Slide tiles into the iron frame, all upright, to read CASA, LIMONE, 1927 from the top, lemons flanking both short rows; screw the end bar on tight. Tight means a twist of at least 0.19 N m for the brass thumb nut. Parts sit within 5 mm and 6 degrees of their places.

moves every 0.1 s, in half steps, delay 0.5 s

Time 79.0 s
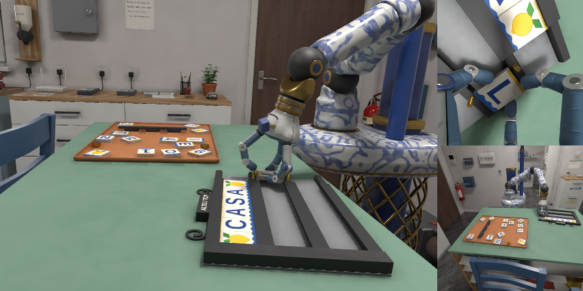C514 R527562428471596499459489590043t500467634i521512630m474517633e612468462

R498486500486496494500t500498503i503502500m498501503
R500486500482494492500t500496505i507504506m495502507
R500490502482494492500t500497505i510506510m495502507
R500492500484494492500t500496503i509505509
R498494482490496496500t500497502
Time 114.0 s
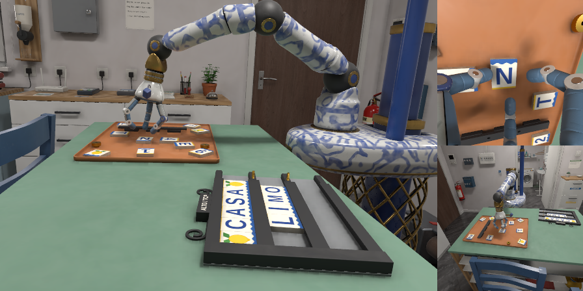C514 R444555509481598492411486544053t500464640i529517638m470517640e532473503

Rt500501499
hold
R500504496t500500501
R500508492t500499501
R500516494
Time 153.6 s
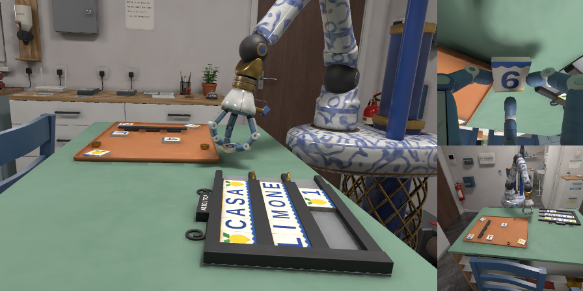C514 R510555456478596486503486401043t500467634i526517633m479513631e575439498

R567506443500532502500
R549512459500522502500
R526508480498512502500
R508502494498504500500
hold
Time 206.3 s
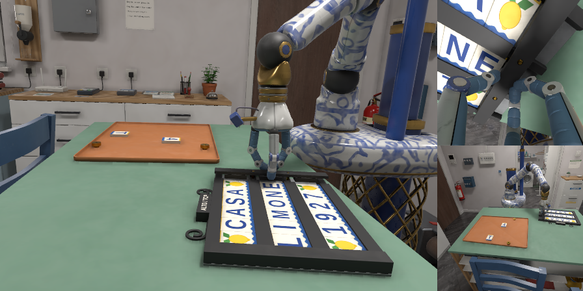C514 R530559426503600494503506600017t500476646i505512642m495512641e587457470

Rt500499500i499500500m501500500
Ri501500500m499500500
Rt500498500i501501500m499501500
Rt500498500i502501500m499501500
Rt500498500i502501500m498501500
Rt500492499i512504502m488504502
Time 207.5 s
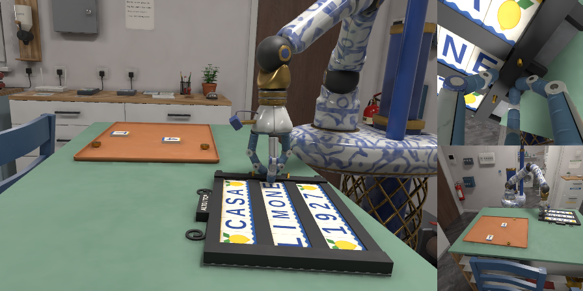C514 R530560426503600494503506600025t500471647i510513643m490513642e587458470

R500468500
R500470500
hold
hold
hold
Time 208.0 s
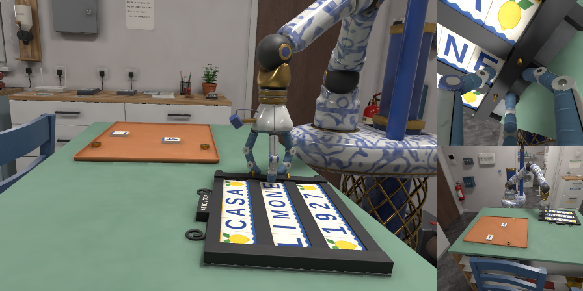C514 R530559426503600494503506600045t500468647i525515647m475515647e587457470

hold
R490492520500482502500t500502500i498499500m502499500
R477486542500460502500t500505500i496498500m504498500
R465490565500438504500
R459498579500422504500t500505500i496498500m504498500
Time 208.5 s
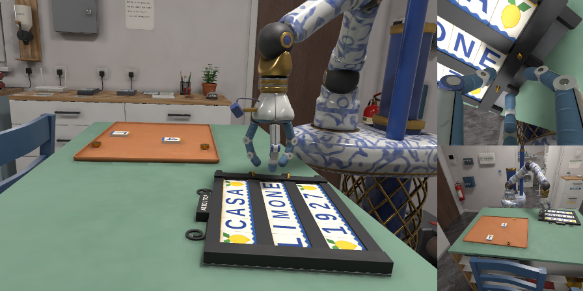C514 R530554426503600494503506600046t500469646i527515646m474515646e588455472

R454500587500414504500t500504499i495497499m505497499
R452498587500414504500t500513495i483490493m517490493e463480541
R452498589502412504500t500502499i497498499m503498499
R452498587502414504500t500497501i503501501m497501501
R452500587502412504500t500493503
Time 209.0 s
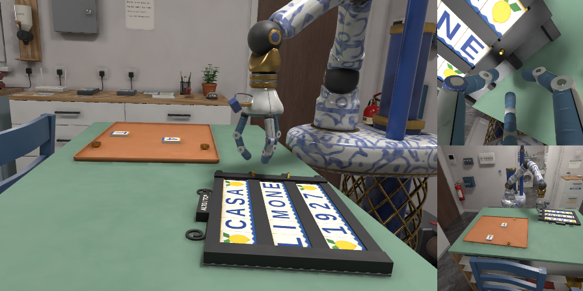C514 R526552434502600495475506597039t500473646i524514646m476514646e584451477

R454500587502414504500
R454500587502414502500
R452500587502412502500m499501501
R450500587502414502500
R455500583502418502500
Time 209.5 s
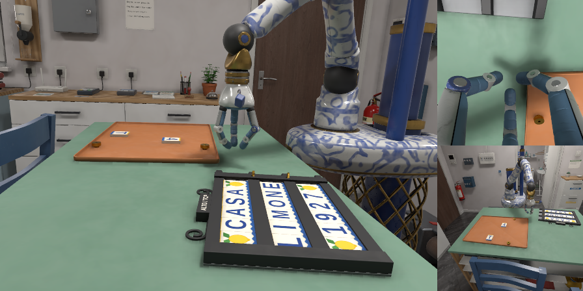C514 R511552461501600497408502540026t500478645i518510645m482510645e573445489

R463510569502432502500
R473520550502450500500
R488514524500474500500
R496506508
hold
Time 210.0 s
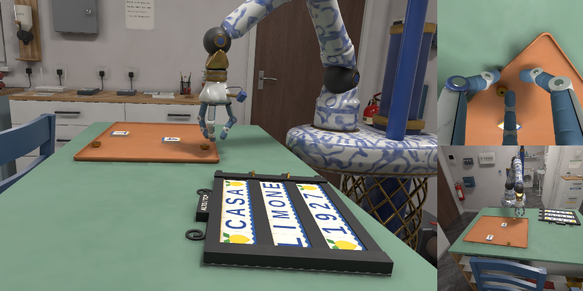C514 R497552485500600499409500459033t500475646i521512646m479512647e563443502

hold
R500500500502486500500t500497500i503502501m497501500e502500494
R500498500500470500500t500496500i504503501m496502500
R498500498500466500500
R498502500500470500500
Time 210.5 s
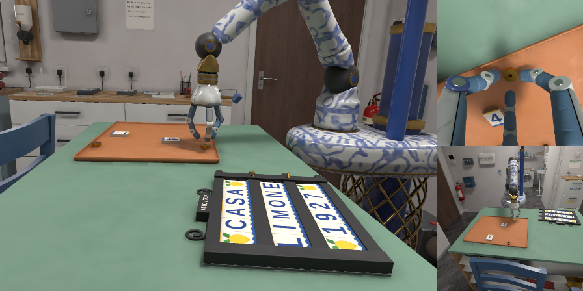C514 R493555494500600499426500433033t500475647i521512646m479512647e557444508

R500514500500482500500
R500524500500494500500
R500526500
R500522500t500503500i497498500m503499500
R502512500t500508500i492495500m508496500
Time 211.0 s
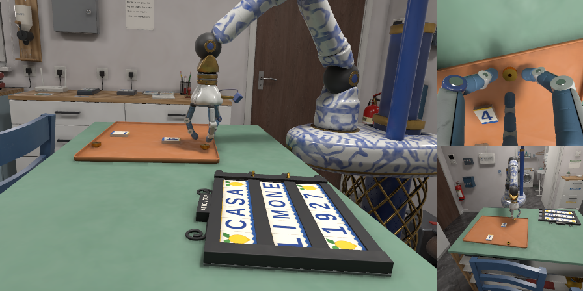C514 R492555494500600500441500419041t500472647i524514647m475514647e556444508

Rt500512500i489494500m511494500
Rt500507500i495497499m506497499
Rt500505498i492496497m508496497
Rt500510495i486492492m514492492
Rt500514493i481489490m518489490
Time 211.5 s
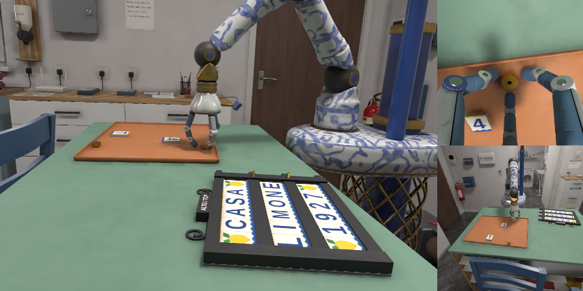C514 R492561494500600500445500416039t500473647i524514647m476514647e553446508

hold
Ri484490491
R500490500
R500478498500496500500m516491491
R508462484500480500500
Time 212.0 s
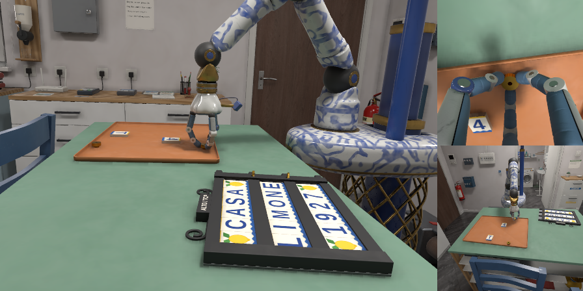C514 R492561494500600500445500416020t500482646i515509646m485509646e553447508

R517452464500460500500
R527460442500438500500
R533476427500420500500t500515493i482489489m518489490
R535490419500410500500t500516492i481489488m518489489
R535496419500408500500
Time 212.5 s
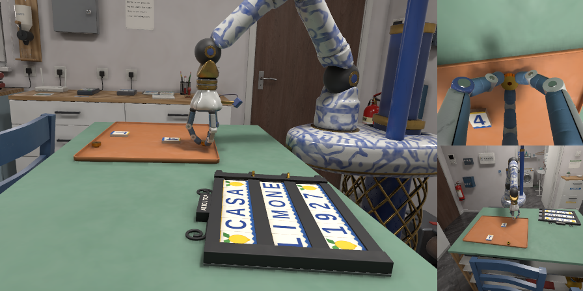C514 R493558493500600500448500415019t500482646i515508646m485509646e554446508

R535500421500410498500e504506480
R537500421500410498500
R537500421500412500500
R537500419498410500500
R537500419498412500500i482488489
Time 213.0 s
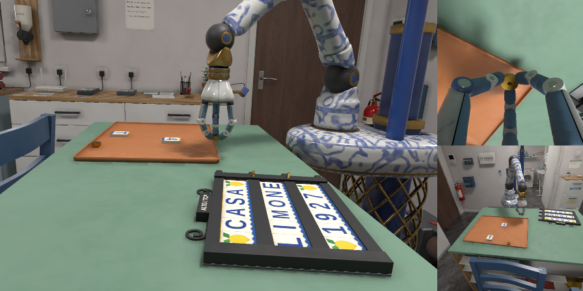C514 R501551475499600500514500401019t500482646i514508646m485509646e560442508

R537500421498410500500
R535498421498410500500
R535498419500410500500
R537500419500412500500
R535502423498414498500e493528464
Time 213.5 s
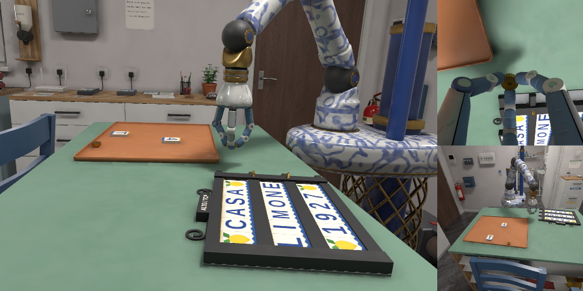C514 R511551453500600500585500447019t500482646i514508646m485508646e560445502

R529508437498428500500e493526468
R521514454498450500500e492522476
R510510478498474500500e494514488
R504504494
Ri483487489
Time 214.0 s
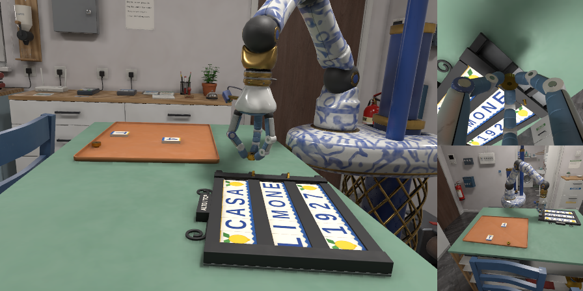C514 R522551430500600501596500529019t500482646i514508646m485508645e557451495

hold
R496500502
R484500510
R474500516t500511495i489491493m511492494
R478502514
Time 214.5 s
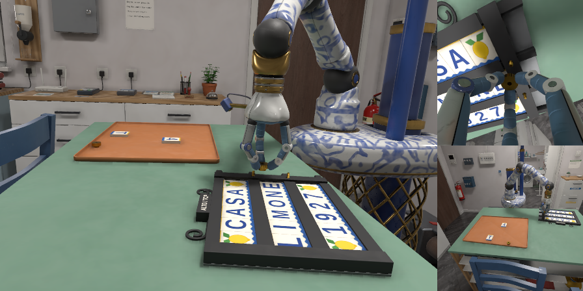C514 R525553422500600500581500558019t500482646i514508646m485508645e555456489

R490504508
R498504502
R500504500
R500506500
R500508500
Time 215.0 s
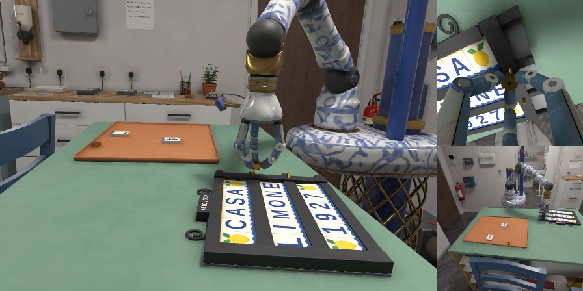C514 R522553424500600500582500558019t500482646i515508646m485508646e554456491

R500508500
R500506500
R500506502
R500506502
Rt500512494i487491493m513492493
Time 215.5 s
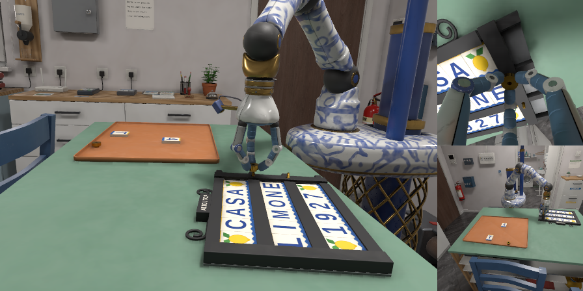C514 R521555425500600500582500558019t500482646i515508646m485508646e553457491

Rt500514493i485490491m515490491
Rt500516492i483489490m517489490
Ri482488489m518488489
R498500502500502500500t500519489i478485485m522486485
R498502502500514500500t500528482i468480473m532480474
R498502500500530500500t500529481i467479472m533480472
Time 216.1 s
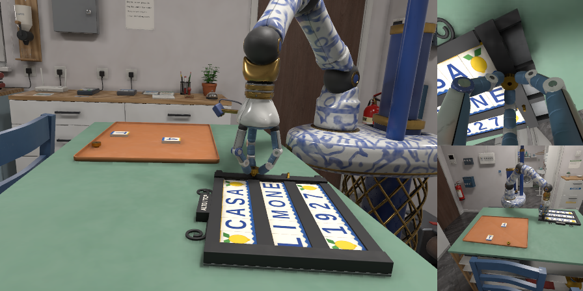C514 R521557425500600500582500558019t500482646i515508646m484508646e553457490

R498502502500564500500t500529481i467479471m534479472
R498502502500594500500t500529481i466478470m534480471
R498502502502606500500
R500502502502610500500
R500502502500610500500m536485472
R500502502500608500500
R500500502500610500500e528498479
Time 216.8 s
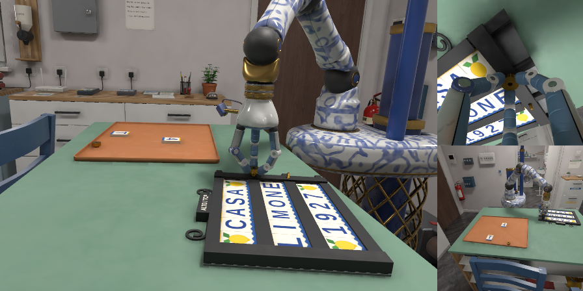C514 R521557425500600500594500534017t500483645i514508645m485508645e554457489

R500500502500610500500i467476469m537487472
R500502502502610500500
R500502502502608500500
R500502502500610500500
R500502502500610500500
